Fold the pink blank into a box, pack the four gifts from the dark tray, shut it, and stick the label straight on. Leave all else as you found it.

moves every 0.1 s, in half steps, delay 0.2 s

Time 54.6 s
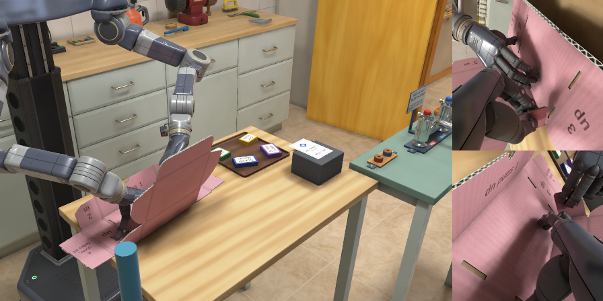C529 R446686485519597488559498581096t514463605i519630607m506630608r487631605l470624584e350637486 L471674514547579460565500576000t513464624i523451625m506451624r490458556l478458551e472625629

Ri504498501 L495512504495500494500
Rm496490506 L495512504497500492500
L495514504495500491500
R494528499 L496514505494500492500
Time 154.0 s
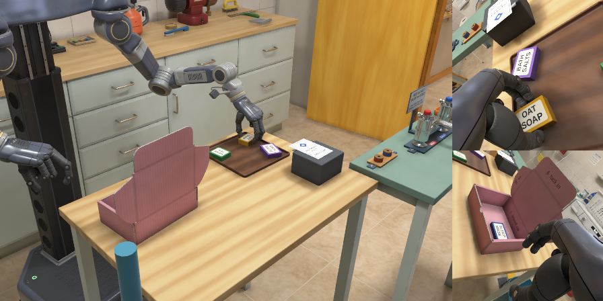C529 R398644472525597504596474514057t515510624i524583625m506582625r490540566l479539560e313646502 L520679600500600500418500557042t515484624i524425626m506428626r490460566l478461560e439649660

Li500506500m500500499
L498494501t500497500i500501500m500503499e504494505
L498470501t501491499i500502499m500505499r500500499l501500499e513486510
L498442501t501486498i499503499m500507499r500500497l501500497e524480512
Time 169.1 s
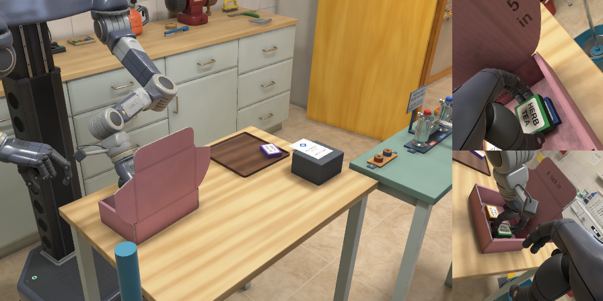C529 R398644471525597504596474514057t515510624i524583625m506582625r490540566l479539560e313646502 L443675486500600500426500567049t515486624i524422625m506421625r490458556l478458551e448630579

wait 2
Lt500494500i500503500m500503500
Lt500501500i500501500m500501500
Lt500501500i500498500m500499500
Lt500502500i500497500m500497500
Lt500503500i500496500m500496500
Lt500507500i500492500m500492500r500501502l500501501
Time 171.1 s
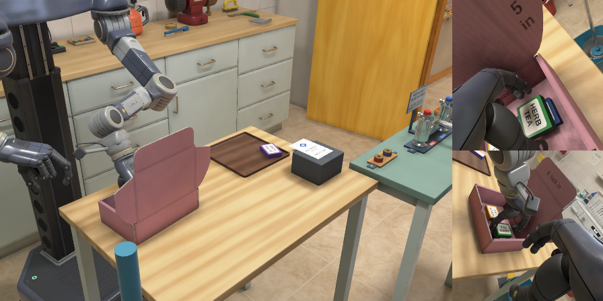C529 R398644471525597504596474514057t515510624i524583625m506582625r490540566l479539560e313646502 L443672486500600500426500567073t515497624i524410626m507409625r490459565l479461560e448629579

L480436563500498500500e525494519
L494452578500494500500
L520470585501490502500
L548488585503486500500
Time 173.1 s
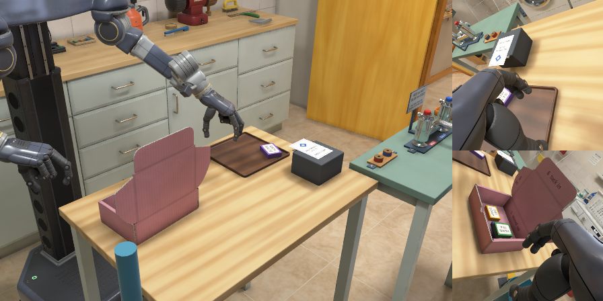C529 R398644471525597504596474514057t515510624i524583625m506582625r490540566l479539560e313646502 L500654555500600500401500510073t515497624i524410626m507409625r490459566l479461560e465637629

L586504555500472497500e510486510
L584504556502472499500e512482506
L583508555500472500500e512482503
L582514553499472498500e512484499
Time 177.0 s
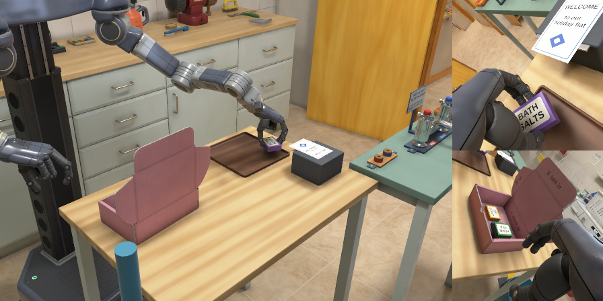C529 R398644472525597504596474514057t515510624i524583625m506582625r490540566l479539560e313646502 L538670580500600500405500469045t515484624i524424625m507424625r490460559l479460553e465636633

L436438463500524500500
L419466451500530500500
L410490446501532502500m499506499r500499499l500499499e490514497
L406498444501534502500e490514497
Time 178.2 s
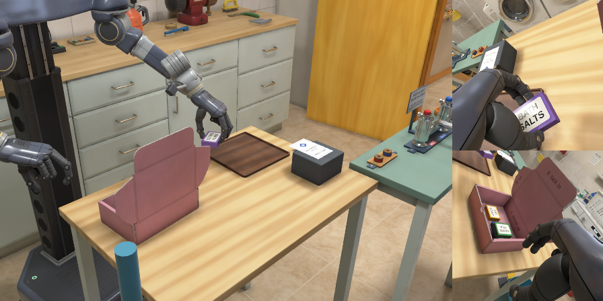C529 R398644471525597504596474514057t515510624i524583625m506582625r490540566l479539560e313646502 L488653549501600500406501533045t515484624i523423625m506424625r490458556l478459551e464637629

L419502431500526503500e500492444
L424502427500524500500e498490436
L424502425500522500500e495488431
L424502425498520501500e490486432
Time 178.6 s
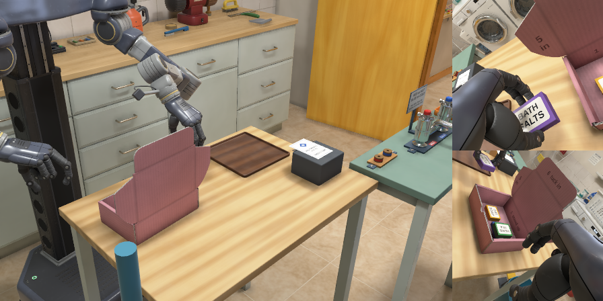C529 R398644472525597504596474514057t515510624i524583625m506582625r490540566l479539560e313646502 L470653533500600500415500553045t515484624i523423625m506424625r490458556l478459551e464636618

L433502423498518501500e487482431
L458510416500514500500e486480433
L485516415500510500500e484480439
L497512447e489488466
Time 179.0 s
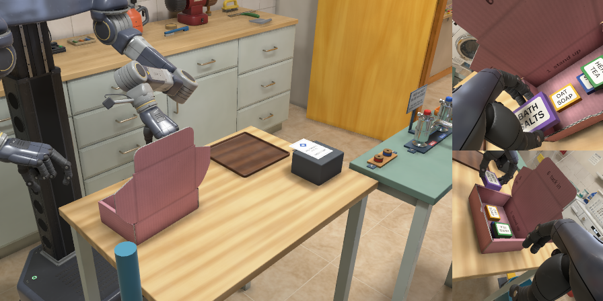C529 R398644471525597504596474514057t515510624i524583625m506582625r490540566l479539560e313646502 L454655516500600500424500565045t515484624i523423625m506424625r490458556l478459551e462633603

L501502484
L502498503497500500500
hold
L504504502
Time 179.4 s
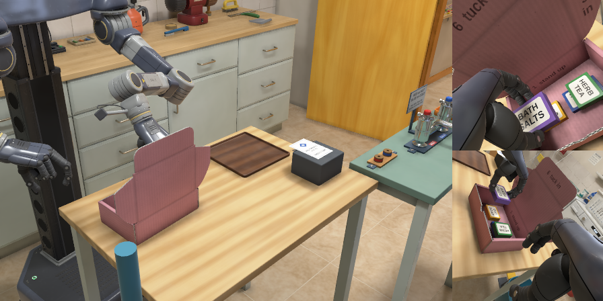C529 R398644471525597504596474514057t515510624i524583625m506582625r490540566l479539560e313646502 L453657506500600501426500567045t515484624i523423625m506424625r490458556l478459551e460630594

L514528489
L524552479
L518562484
L509562495
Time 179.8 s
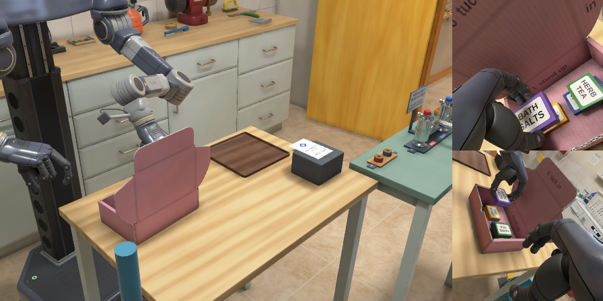C529 R398644471526597504596474514057t515510624i524583625m506582625r490540566l479539560e313646502 L456661504500600500426500567045t515484624i523423625m506424625r490458556l478459551e459631594

L501552502e495516509
L502536503t500489498i500506499r500499499
L501516502
L500504503
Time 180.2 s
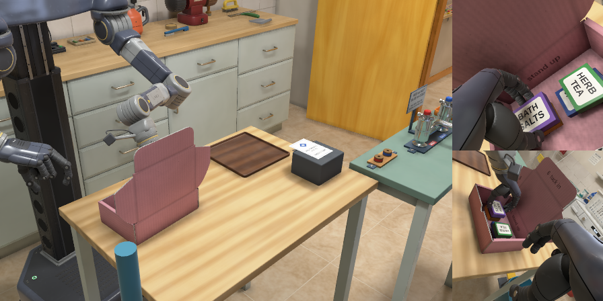C529 R398644471525597504596474514057t515510624i524583625m506582625r490540566l479539560e313646502 L458674502500600500426500567045t515484624i523423625m506424625r490458556l478459551e457635596

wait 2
Lt500494500i500503500m500503500
Lt500500501i500500501m500501500
Lt500501500i500498500m500498500
Lt500502500i500497500m500497500
Lt500503500i500496500m500496500
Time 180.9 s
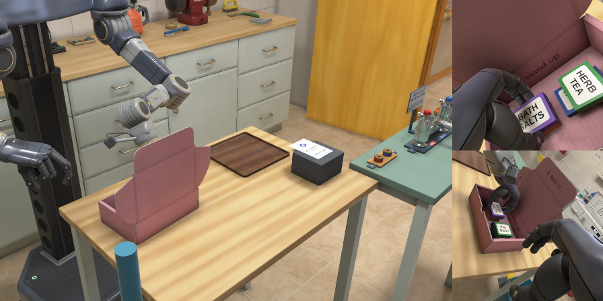C529 R398644471525597504596474514057t515510624i524583625m506582625r490540566l479539560e313646502 L458675502500600500426500567047t515486625i524423626m506424626r490457556l478459551e457636596

Lt500507500i500493500m500492500r500501502l500501501
Lr500502506l501503503
Lr500501504l501502505
Li500498500r500501503
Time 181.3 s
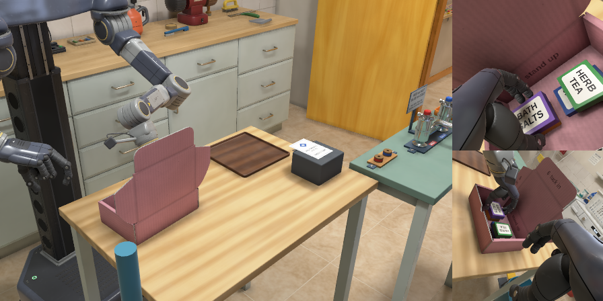C529 R398644471525597504596474514057t515510624i524583625m506582625r490540566l479539560e313646502 L458675502500600500426500567059t515490625i524417626m506417626r490458557l478459552e457636596

Lr500501505l500500502
Ll500500502
Lr500500504
L500496503l500500502
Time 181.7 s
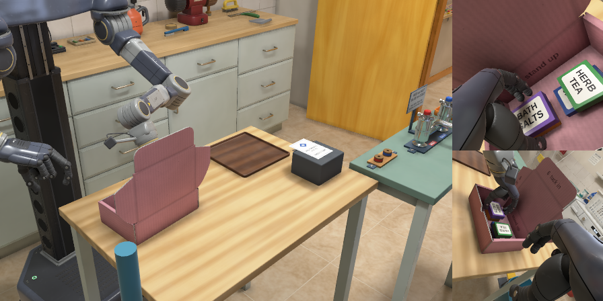C529 R398644471525597504596474514057t515510624i524583625m506582625r490540566l479539560e313646502 L458675502500600500426500567064t515493624i524414626m506414626r490460563l479461556e457636596

L500492503
L500474503l501500502
L498450504
L499436516500506500500
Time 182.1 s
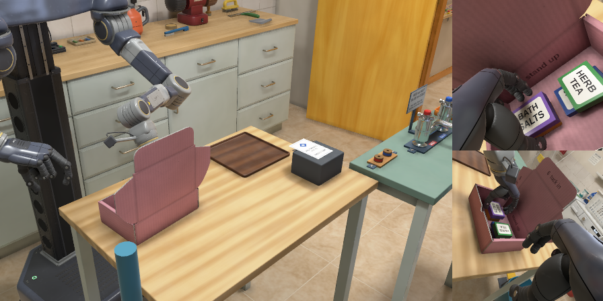C529 R398644471525597504596474514057t515510624i524583625m506582625r490540566l479539560e313646502 L458674502500600500426500567064t515493624i524414626m506414626r490460566l478461558e457636596

L502440539500518500500
L508452562500532500500e532498564
L512466581500544500500e531506590
L515474592500550500500e523512601
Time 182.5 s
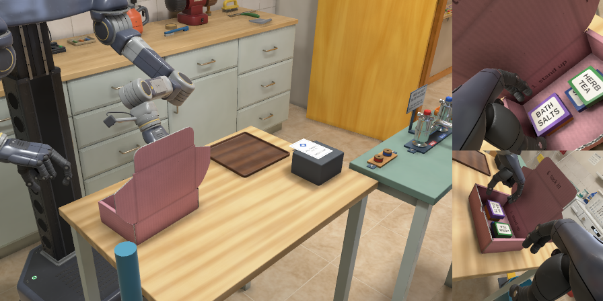C529 R398644471526597504596474514057t515510624i524583625m506582625r490540566l479539560e313646502 L458661507500600500433500574064t515493624i524414626m506414626r490460566l479461559e460633598

L514478593501550502500e514512603
L514478593501550502500e507506598
L514478593500552500500e501502596
L509484571500540500500
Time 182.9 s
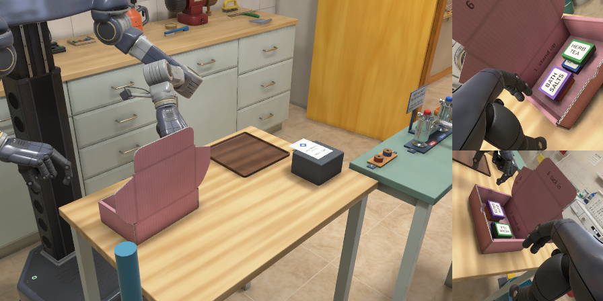C529 R398644472526597504596474514057t515510624i524583625m506582625r490540566l479539560e313646502 L461656527501600500464500593064t515493624i524414626m506414626r490460566l479461559e465635620

L506492534501518502500
hold
L500500500
L498500501500500500500
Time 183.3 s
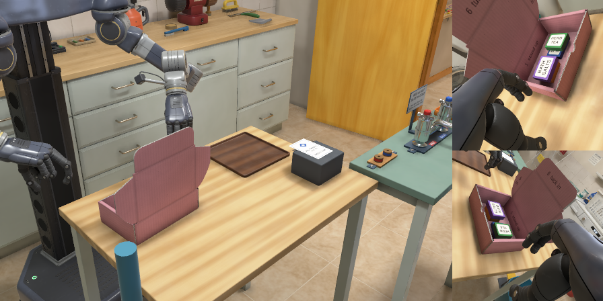C529 R398644472525597504596474514057t515510624i524583625m506582625r490540566l479539560e313646502 L463653539501600499486501599064t515493624i524414626m506414626r490460566l479461559e465636635

hold
hold
hold
hold
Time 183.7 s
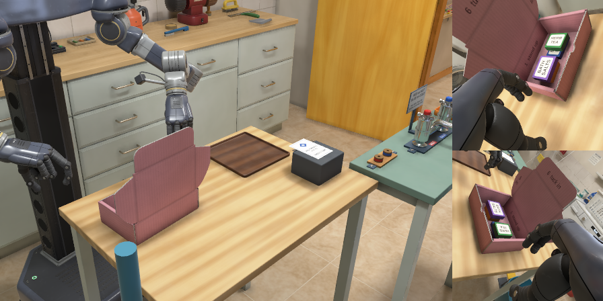C529 R398644471525597504596474514057t515510624i524583625m506582625r490540566l479539560e313646502 L463653539500600500486500599064t515493624i524414626m506414626r490460566l479461559e465636635

L500500503
hold
L500500503
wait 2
B498500495
B494499481
B490498466
B488498459
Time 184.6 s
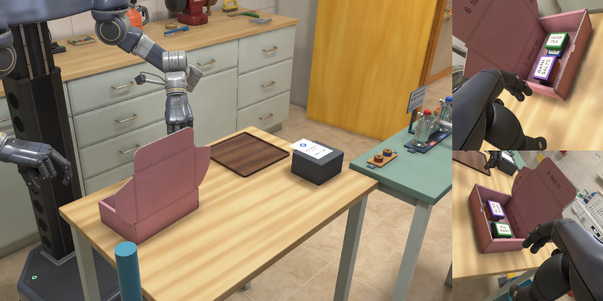C529 R397644471525597504596474514057t515510624i524583625m506582625r490540566l479539560e312646503 L463653538500600500486500599064t515493624i524414626m506414626r490460566l479461559e465636634

B490499466
B495499482
hold
hold
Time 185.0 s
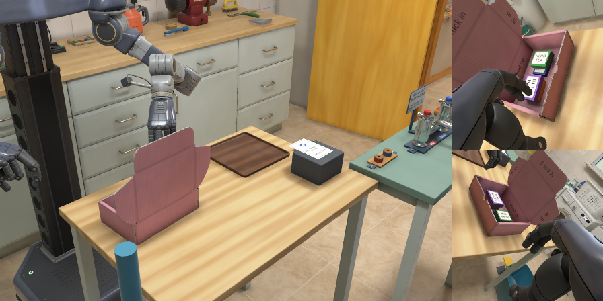C529 R379644470526597501596474504057t515510624i524583625m506582625r490540566l479539560e298646511 L451653530501600500497500600064t515493624i524414626m506414626r490460566l479461559e464636625

hold
hold
hold
hold
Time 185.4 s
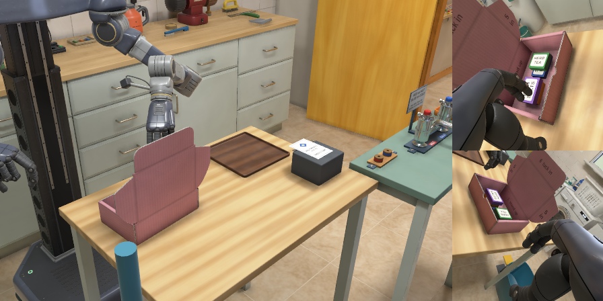C529 R379645470526597501597474503057t515510624i524583625m506582625r490540566l479539560e297646511 L452654529500600500498500600064t515493624i524414626m506414626r490460566l479461559e464636624

hold
hold
R532470507499512496500t500506500i500495500m500495500 L509504494496520496500
R565440512497526491500 L516510487492542491500
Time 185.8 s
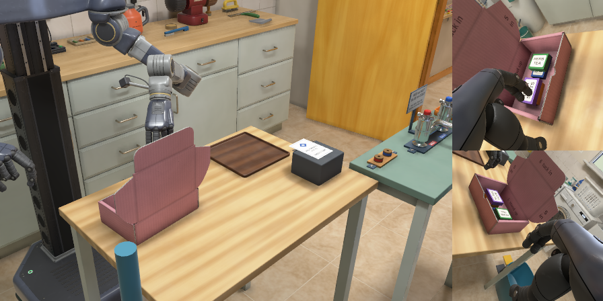C529 R378644470526597501597474503057t515510624i524583625m506582625r490540566l479539560e297646511 L451653529500600500498500600064t515493624i524414626m506414626r490460566l479461559e464636624

R579430515496530490500i500495500 L520512486490548493500
R579432515497530489500t499500500i500499500m500500501 L521514487490548493500
R576432515497530489500t500511499i500495499m500495499r500500499l500500498 L520514486490548490500
R576432515497530489500t500502500i500497500m500497500r500501500l500500499 L519512485490548490500
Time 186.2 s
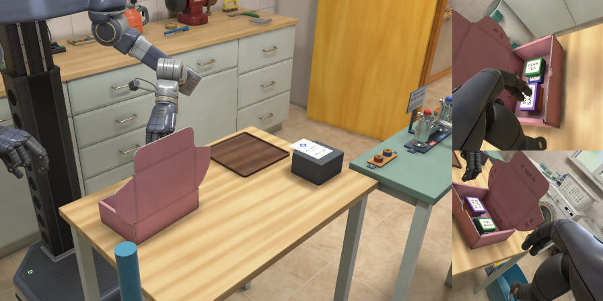C529 R390634471530595495595470489047t515516624i524578625m506578625r490540566l479539560e301644505 L454655526504600495522504597064t515493624i524414626m506414626r490460566l479461559e464635625

R578434513497530489500t501510499i499494500m500494499r500500499 L519512485490548490500
R580438513497530489500t500497501i500500501m500500501r500500501e564452440 L519512487490546493500
R586448514497528489500e577452447 L511506492493528496500
R593462512496524490500e591458458 L504500499497510497500
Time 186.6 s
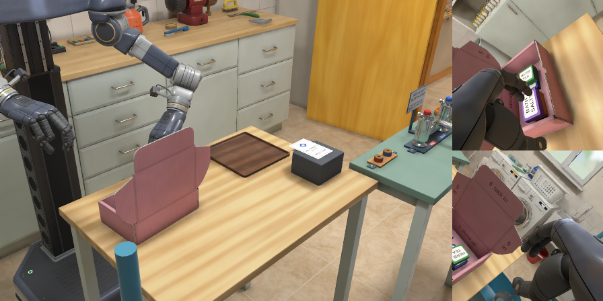C529 R407620474535593486587462469037t515521624i523574625m506574625r490540566l478539559e311636493 L459658522507599486556508582064t515493624i524414626m506414626r490460566l479461559e466634622

R597476511496522493500t500498500i500501500e598464471
R602484509497520494500e601466483
R602490509496518493500e598470494
R602492509494518494500e598470502
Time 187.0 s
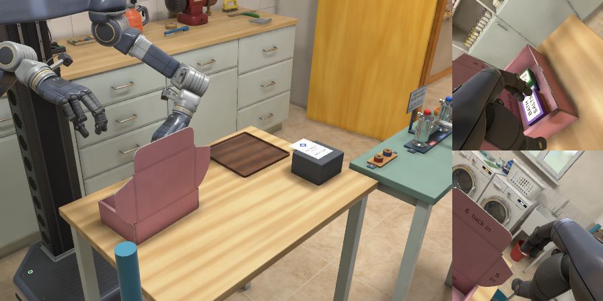C529 R428611475537590477577456454041t515519625i524575626m506575626r490540567l478539559e330626483 L460659521507598482567509574064t515493624i524414626m506414626r490460566l479461559e466633620

R600490508494518494500e597468511
R593490507497518494500e590470518
R557496503499512496500
R516500502
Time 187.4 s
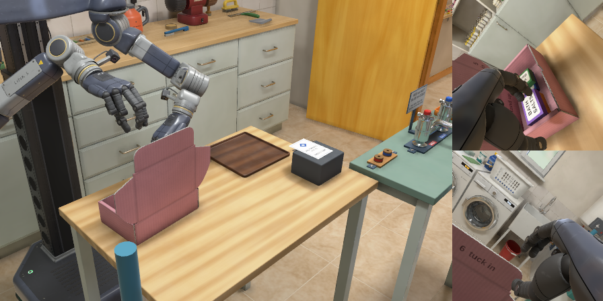C529 R451608477537587469568452445041t515518624i524575626m506575626r490540567l478539559e352619483 L460659521507598482567509574064t515493624i524414626m506414626r490460566l479461559e466633620

hold
hold
hold
L499500501
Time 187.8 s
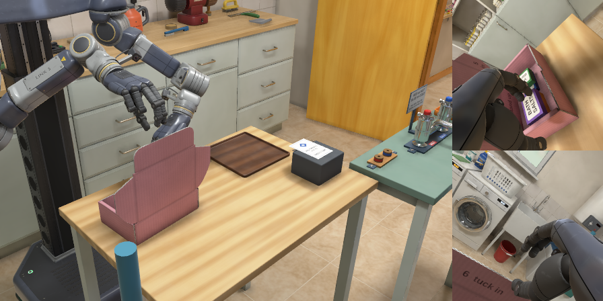C529 R459608478537587467564450442041t515518624i524575626m506575626r490540567l478539559e359617485 L460659521507598482567509574064t515493624i524414626m506414626r490460566l479461559e466633620

R500500500
R499500499
hold
hold
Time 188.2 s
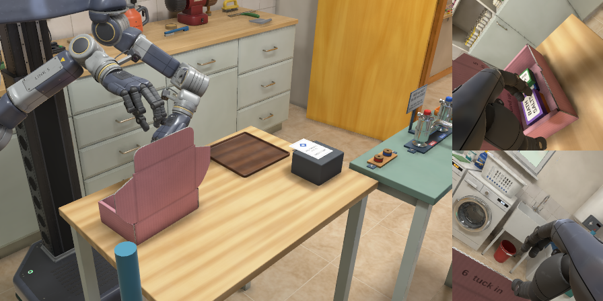C529 R459608477537587467565450442041t515518624i524575626m506575626r490540567l478539559e359617485 L460659521507598482566509574064t515493624i524414626m506414626r490460566l479461559e466633620

hold
R499526501t500505500i500495500m500495500 L499514501t500496500i500503500m500504500
R497552503t500506500i500494500m500494500 L499530501t500495500i500504500m500505500
R496562501i500494500m500494500 L499536501m500505500e494510503
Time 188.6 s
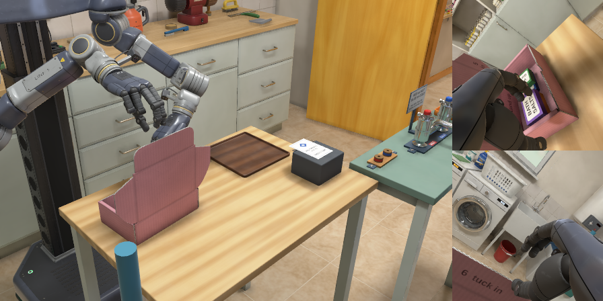C529 R459608477537587467565450442041t515518624i524575626m506575626r490540567l478539559e359617485 L460659521507598482566509574064t515493624i524414626m506414626r490460566l479461559e466633620

R496556501t500505500i500494500m500494500 L497536500t500496500i500504500m500505500
R496534501t500504500i500494500m500494500 L499534501t500496500i500505500m500505500
Rt500504500i500494500m500494500 L497532503t500496500i500505500m500506500
Rt500505500i500494500m500494500 L497520503t500496500i500505500m500506500
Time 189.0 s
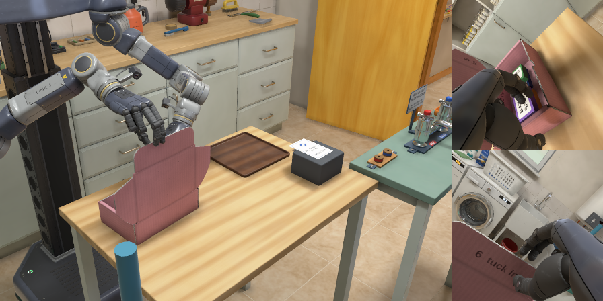C529 R459620477537587467565450442028t515525625i524568626m506567626r490540567l478539559e355625487 L460667521507598482566509574054t515488624i524418626m506420626r490460566l479461559e464635621

R499498501t500505500i500494500m500494500 Lt500496500i500506500m500506500
Rt500505500i500494500m500494500 Lt500496500i500506500m500506500
Rt500505500i500494500m500494500 Lt500496500i500506500m500506500
Rt500505500i500493500m500494500 Lt500495500i500506500m500506500
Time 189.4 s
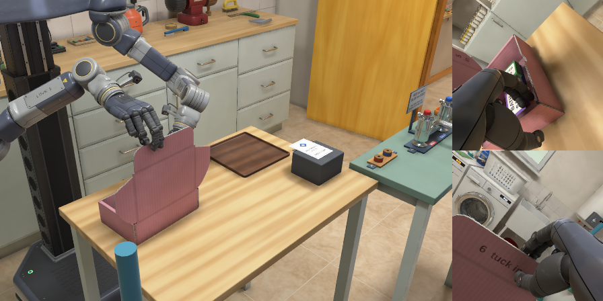C529 R459622477537587467565450442014t515530625i524560626m506560626r490540567l478539559e355626487 L460671521507598482567509574042t515483624i524425626m506428626r490460566l479461559e463638622

Rt500505499i500494499m500494499 Lt500495500i500506500m500506500
Rt500503500i500497499 Lt500495500i500507500m500506500
Rt500508498i499495498m500497498r500500499 Lt500495500i500507500m500506500
Rt501516494i498493497m500494496r500500497l501500498 Lt500495500i500507500m500506500
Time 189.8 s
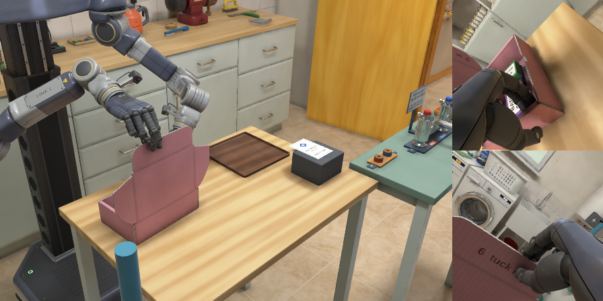C529 R459622477537587467565450442003t515535625i524554626m506552626r490540567l478539559e355626487 L460671521507598482566509574029t515478625i524433626m506435626r490460566l479461559e463638622

Rt502521491i497490496m499492495 Lt500495500i500507500m500506500
Rt502520492r500500497l501501497 Lt500494500i500507500m500506500
Ri498490496m499491495r500500497 Lt500494499i500507499m500501499
Rr500500497l500500498 Lt500494500i500503499
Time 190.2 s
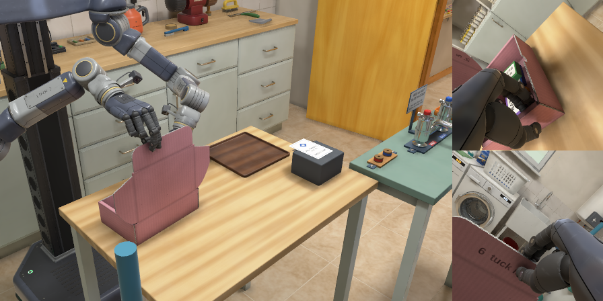C529 R459622477537587467565450442000t515537624i524552625m506551625r490540564l479539558e355626487 L460671521507598482566509574015t515472625i524441626m506442626r490460566l479461559e463638622

Rr500500497l500500498 Lt500495500i499501499
Lt500496499i499504499m500503499
Rr500501497l500501498 Lt501490496i498509497m500507497r500500498l500499498
Lt502484493i497513495m500511495r500500497l500500497
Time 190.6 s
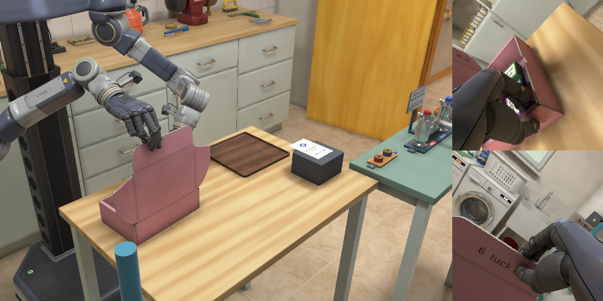C529 R459622477537587467565450442000t516537624i525551625m507551625r490540561l479540555e355626487 L460671521507598482566509574007t515467625i524444626m506443625r490460566l479461559e463638622

Ri496491497r500501498l500501498 Lt502482493i497512495
R497496500 Lm499509496r500500497l501500498
Rt502520492r500501498l500501498e499492496 Lr500500497l501499498
R497496500 Lr500500497l501499498
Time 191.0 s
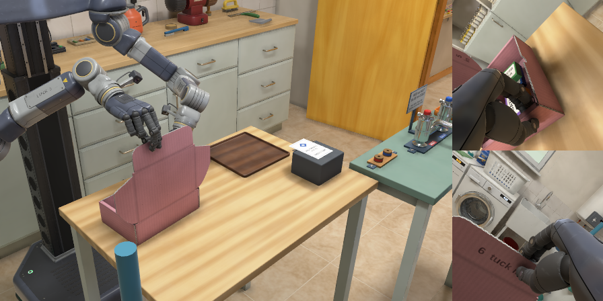C529 R459622477537587467565450442000t516537624i525551625m507551625r490541558l478541553e355626487 L460671521507598482566509574004t515466624i524446626m507446625r490460563l479461557e463638622

Lr500500497l500500498
Rm499492496r499502499
Lr500499497l500500498
R493498504493500493500
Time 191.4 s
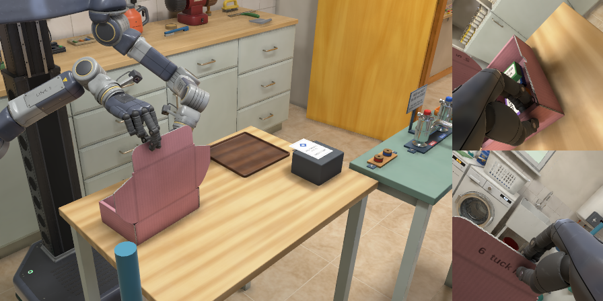C529 R459622477537587467565450442000t516537624i523551626m507551625r490542556l478542551e355625487 L460671521507598482566509574004t515465624i524446626m506446625r491460560l479460554e463637622

R483500511483500483500
R477504517478500474500 Lr499499499l500499499
R479504518475500471500
R484508513475500471500e459552526
